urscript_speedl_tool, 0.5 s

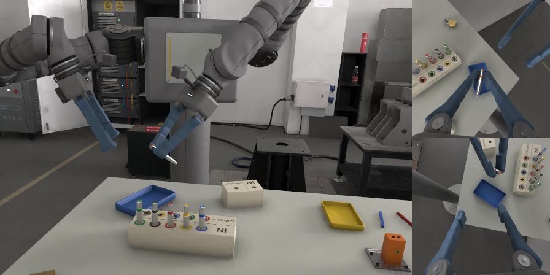R -223 220 744, 43 90 8, 19 0 -98, 82. L -102 234 712, -60 76 -26, -53 -12 84, 10. Camera 378, 1 28 96, 100 -2 0

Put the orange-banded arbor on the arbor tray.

speedl(in_tool([-0.129, -0.042, -0.075, 0.00, 0.00, 0.00]), a=5) # right
rq_move(86) # right
speedl(in_tool([-0.011, 0.023, 0.118, 0.26, -0.61, -0.21]), a=5) # left
rq_move(255) # left
